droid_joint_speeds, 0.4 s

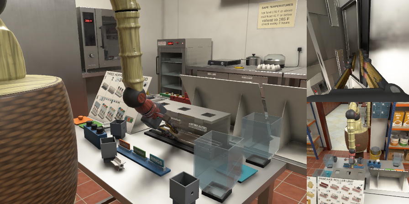R joints 13 36 59 80 1 -42 -90, 638 -145 58, 69 -18 -70, -68 18 -72, 13. Torso joints 395. Base. Camera -208 -598 435, 81 53 -24, 54 -84 -2

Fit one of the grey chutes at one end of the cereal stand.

[-0.02, -0.35, 0.14, 0.39, 0.02, -0.17, 0.01, 0.90, 0.000, 0.000, 0.000, 0.000]
